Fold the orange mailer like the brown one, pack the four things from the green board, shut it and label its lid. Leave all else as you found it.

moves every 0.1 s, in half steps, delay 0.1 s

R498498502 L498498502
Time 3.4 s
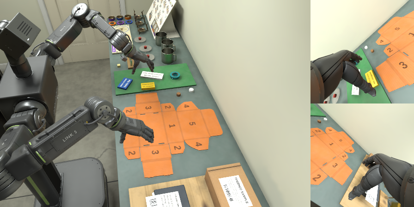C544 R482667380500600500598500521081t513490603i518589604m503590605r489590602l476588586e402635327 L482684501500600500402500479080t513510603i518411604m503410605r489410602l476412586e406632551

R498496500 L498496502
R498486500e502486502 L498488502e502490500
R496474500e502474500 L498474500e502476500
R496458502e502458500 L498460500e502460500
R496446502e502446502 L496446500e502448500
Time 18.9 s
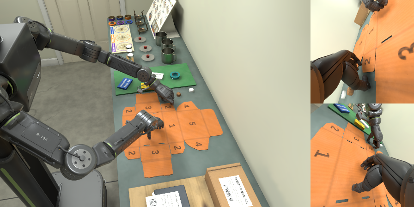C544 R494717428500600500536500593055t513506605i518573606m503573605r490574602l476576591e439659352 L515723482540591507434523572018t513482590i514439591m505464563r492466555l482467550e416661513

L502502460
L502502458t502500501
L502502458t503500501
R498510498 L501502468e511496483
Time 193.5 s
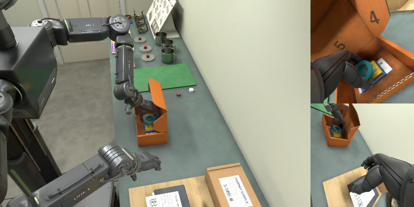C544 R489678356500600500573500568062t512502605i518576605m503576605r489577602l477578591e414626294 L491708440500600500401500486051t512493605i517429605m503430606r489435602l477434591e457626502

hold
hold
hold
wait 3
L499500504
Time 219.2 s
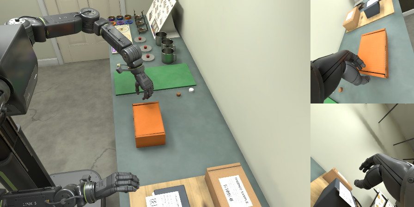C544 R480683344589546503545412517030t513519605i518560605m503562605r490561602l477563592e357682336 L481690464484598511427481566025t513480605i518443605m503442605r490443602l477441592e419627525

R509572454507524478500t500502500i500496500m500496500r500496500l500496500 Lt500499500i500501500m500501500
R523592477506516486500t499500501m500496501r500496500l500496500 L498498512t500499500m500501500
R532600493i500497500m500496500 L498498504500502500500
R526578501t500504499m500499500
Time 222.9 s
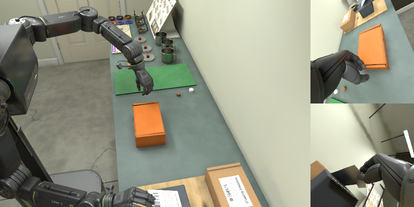C544 R495689337594533491534406506000t512535604i517544605m503545605r490539601l477541592e374691355 L481690469487598515433480572019t513477605i518445605m503444605r490444602l477442592e417626527

R502422502
hold
R498480502
hold
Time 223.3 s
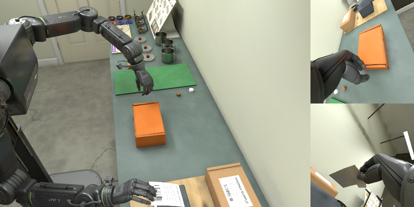C544 R496677337594533491534406506000t512535604i517544605m503545605r490540601l477540592e374690349 L481690469487598515433480572019t513477605i518445605m503444605r490444602l477442592e417626527

hold
hold
R495498526498484500500
R492498554498470500500
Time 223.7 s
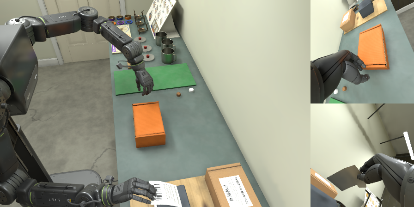C544 R496677337594533491533406506000t512535604i517544605m503545605r490540601l477540592e374690349 L481690469487598515433480572019t513477605i518445605m503444605r490444602l477442592e417626527

R490500578498456500500
R489500588498450500500
R489500592498448502500i500493498m501496498
R489500592498448502500
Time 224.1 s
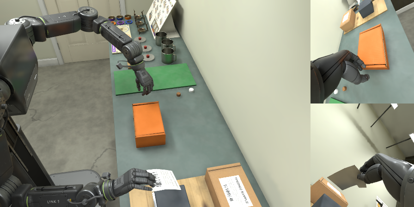C544 R495677349594533511531406514000t512535604i517544605m503545605r490540601l477540592e373687342 L481690469487598515433480572019t513477605i518445605m503444605r490444602l477442592e417626527

R491500594498448502500e530472441
R491500594498448500500
R491498594498446500500
R491498594498446500500
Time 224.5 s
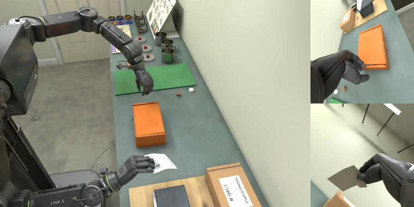C544 R494677364587534535527406523000t513535604i518543606m504544605r490540601l477540592e377683332 L481690469487598515433480572019t513477605i518445605m503444605r490444602l477442592e417626527

R491498592496446502500
R491498592496448502500
R491498594496448502500
R491498594498448502500
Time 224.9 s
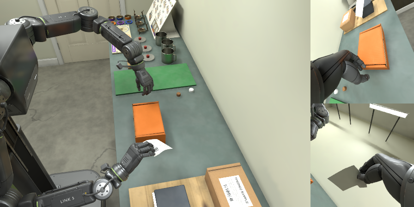C544 R493677380574535557520407531000t513535604i518543606m504544605r490540601l477540592e385679326 L481690469487598515433480572019t513477605i518445605m503444605r490444602l477442592e417626527

R493498594498448500500
R493498594498448500500
R495498596496448500500
R493496596496446500500
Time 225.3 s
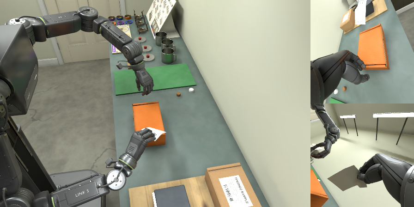C544 R491677395556536575511407536000t513535604i518543606m504544605r490540601l477540592e397675324 L481690469487598515433480572019t513477605i518445605m503444605r490444602l477442592e417626528

R493496596496446502500
R495496598496448502500
R495498600496448502500
R495504600496450500500
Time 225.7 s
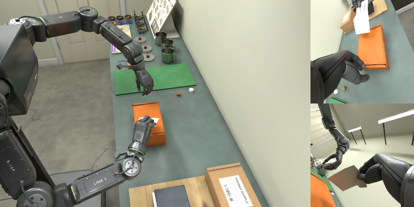C544 R490677411533537587501408539000t513535604i518543606m504544605r490540601l477540592e411673329 L482690469487598515433480572019t513477605i518445605m503444605r490444602l477442592e417626528

R493516598498454500500
R493532592498464500500
R490548580498476500500t502510496
R490560564
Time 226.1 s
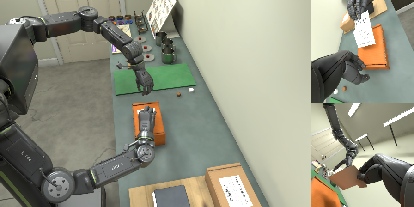C544 R489680426512538592492408539000t513535604i518543606m504544605r490540601l477540592e424671341 L482690469487598515433480572019t513477605i518445605m503444605r490444602l477442592e417626528

R493558536492494498500
R496548510486498498500
R500540490482500497500 L498498498
R501534482480502497500
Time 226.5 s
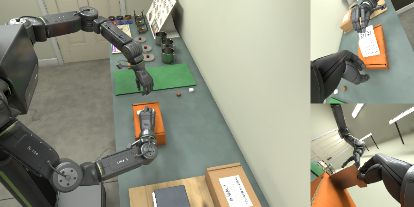C544 R488689432508542590489410543000t513535604i518543606m504544605r490540601l477540592e427672349 L481690469487598515433480572019t513477605i518445605m503444605r490444602l477442592e417626528

R501532482478502495500
R500530484478500495500
R500530486476500495500
R500528488478500495500
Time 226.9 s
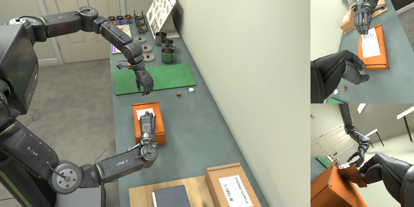C544 R489695429510552585488416552000t513535604i518543606m504544605r490540601l477540592e427671347 L482690469487598515433480572019t513477605i518445605m503444605r490444602l477442592e417626528

R500520490484500496500
hold
R498504496
hold
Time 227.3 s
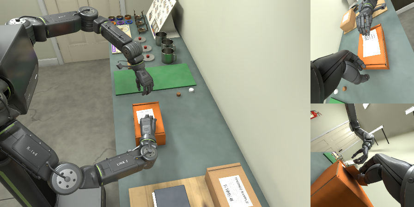C544 R489698428511558581486421559000t513535604i518543606m504544604r490541601l477540592e428670345 L482690469487598515433480572019t513477605i518445605m503444605r490444602l477442592e417626528

hold
hold
L503516458
L508532420
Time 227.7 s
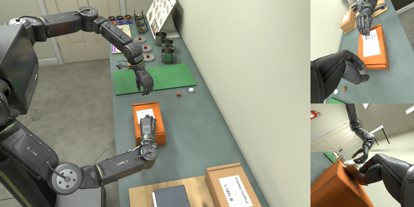C544 R489698428511559580486421559000t513534604i518543606m504544604r490541601l477540592e428670345 L482690469487598515433480572019t513477605i518445605m503444605r490444602l477442592e417626528

L511546400500500498500e552524432
L511550408
L506548438
L501542466
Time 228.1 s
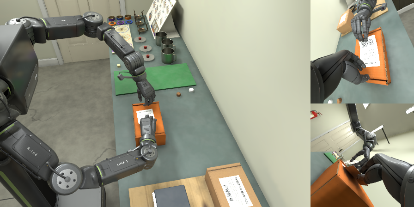C544 R489698427511558580486421559000t513534604i518543606m504544604r490541601l477540592e428669345 L484697455487598515433480572019t513477605i518445605m503444605r490444602l477442592e424629519

L500532486500500498500
L498524496
L498516500
Li500498500
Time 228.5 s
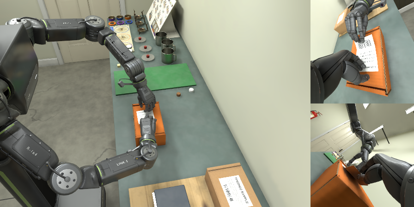C544 R489698427511559580486421559000t513534604i518543606m504544604r490541602l477540592e428669345 L484701452488598515433481572018t513477605i517446605m503445605r490444602l477442592e426632516

L496510502
hold
Li500496502
Li500495502m500498501
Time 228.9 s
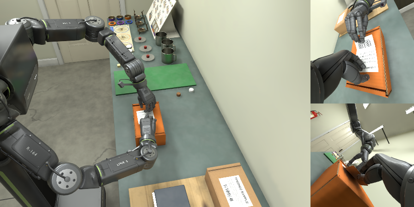C544 R489698427511558580486421559000t513534604i518543606m504544604r490541602l477540592e428669345 L484702452488598515433481572017t513477605i517447604m503446604r490444602l477442592e426633515

Rt501507498i499495498m500498499 Li501494502
Rt500502499i500498499m500499499
R498498500t500499500i500501500m500501500r500501500l500501500 Li501493502m500497502
Rt500499500i500502500m500502500r500502500l500502500 Li501492502
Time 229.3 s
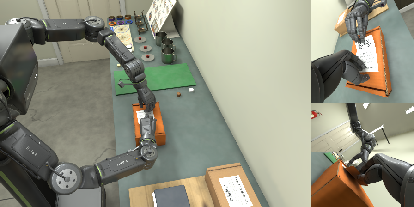C544 R489698427511558580486421559000t513534604i518543605m504544604r490541601l477540592e428669345 L484702452488598515433481572018t513477605i517447605m503445605r490444602l477442592e426633515

Rt500498500i500502500m500503500r500503500l500503500
Rt500498500i500503500m500503500r500503500l500503500 Li501492502
Rt500494500i500507500m500505500r500507500l500507500 Li501491502
Rt500494500m500504501r500508501l500509500 Lm500497502
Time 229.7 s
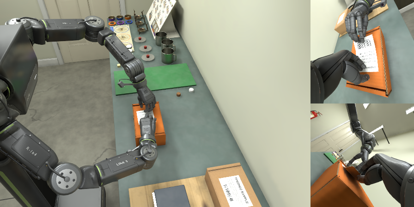C544 R489698427511558580486421559002t513531604i518546605m504547604r490544601l477543592e428669345 L484701452488598515433481572018t513477605i518447605m503445605r490444602l477442592e426633516

Rt500494500m500504501 Li501490502
Rt500495500l500506500
Rm499501500 Li501489502
Lm500497502
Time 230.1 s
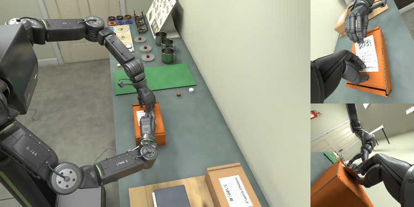C544 R489698428511558580486421559014t513525604i518552605m504551605r490551602l477553592e428669345 L484701452489598515433481572018t513477605i518447605m504445605r490444602l477442592e426633516

R500496498t500499500r500501500 Li501489502
Li501488502
R500496496t500501500 Lm499496501
R502496484t500502500
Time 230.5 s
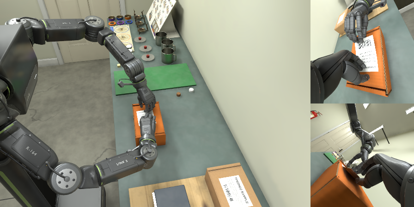C544 R489698427511559580486421559015t513524604i518552605m503551605r490552602l477554592e428669345 L484701452489598515433481572019t513477605i518446605m504445605r490444602l477442592e426633516

R503494470498500500500i500499500r500499500l500499500 Li501487502
R505494458t500503499i500498499
R507494452496500498500t501510497i500494498m500497499r500497500l500497500
R507498456492500498500t500504500i500497500m500497500 Li501487502
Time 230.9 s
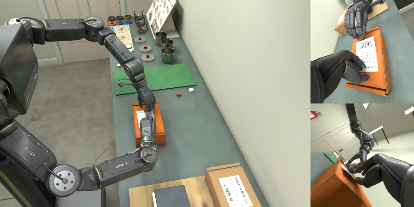C544 R489697423511559580486421560011t513527604i518550605m503551605r490551602l477553592e428669343 L484701452488598515433481572019t513477605i518446605m503444605r490444602l477442592e426633516

R507500464488500496500i500498501m500496500r500495500l500495500
R507502472486500496500t499499502i500498501m500497501r500495500l500495500 Li501486502
R507506478486500496500t499502501i500496500m500496500r500495500l500495500 Lm500497502
R506510484490500498500t500503500i500495500m500495500r500495500l500496500
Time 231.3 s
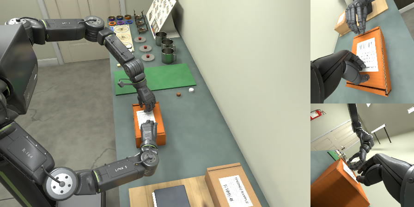C544 R490697417512564576485425565004t513530604i518547605m503547605r490546602l477547592e428666339 L484701452488598515433481572019t513477605i518446605m503444605r490444602l477442592e426633516

R504518490t500505500i500496500l500497500
R500524496496500500500t500505500m500497500
R500526500m501500500 Li501485501m500498501
R498526500t501510496i499493497m501497499
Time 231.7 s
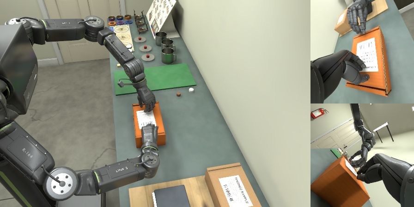C544 R491700416512566574484428567000t512534605i518543606m503542605r490542602l477544592e428666339 L484701452488598515433481572019t513477605i518446605m503444605r490444602l477442592e426633516

R500524500t503521490i499487494m501494497
Rt505530482i498481491m500490495
R500512500t504522488i497485493m500492496
Rt502508496i496492496m501495498r500496500l500496500 Li500487502m501498501
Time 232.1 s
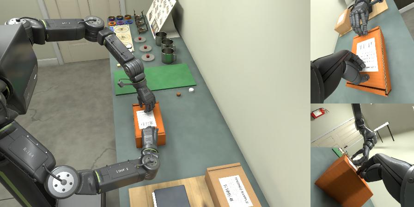C544 R491703415512566574484428567000t512548599i520540605m503539604r490542602l477544592e429666340 L484701452489598515433481572020t513477605i518443605m503444605r490444602l477442592e426633516

R500508500t501494503i499496498m501501501
Rt500490505i500498499m501501501
Rt499490504i499498499m500501501 Li500488502
Rt499491503 L500510496
Ri500498500 L503510472
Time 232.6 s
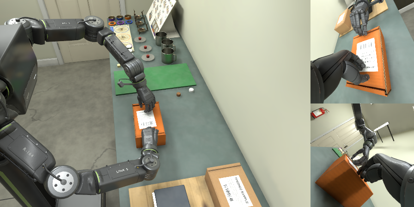C544 R491703415512566574484428567000t512546600i519541605m504539604r490538602l477540592e429667341 L484701452488598515433481572020t513477605i517443605m504444605r490444602l477442592e426633516

L508510444
Rt498491503 L512508420i501487503
Rt498492502 L513508406m499498502
Ri500499500 L515508402i502485503e536504421
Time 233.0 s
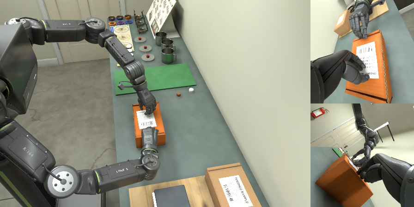C544 R491703415512566574484428568000t512545600i520541605m503539604r490538602l477540592e429666341 L485701446488598515433481572018t513477605i517446605m504445605r490444602l477442592e428634511

Rt497492502 L509508404
Rt497492502i501499500 L488508424i502481502m500496501
L463508457i502481501m500496501
Ri501500500 L456508505
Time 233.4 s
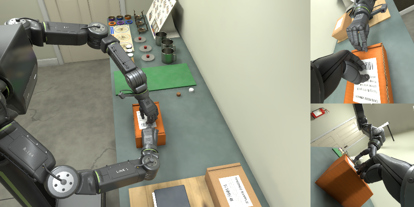C544 R491703415512566574484428567000t512544599i521541605m503539604r490538602l477540592e429667341 L487701432488598515433481572019t513477605i518446606m503445606r490444602l477442592e433634500

L461510549m500499500
Rt496492502 L472512579i502491500m500502499
L479514597i501497500
L483514605i499506500m500502499
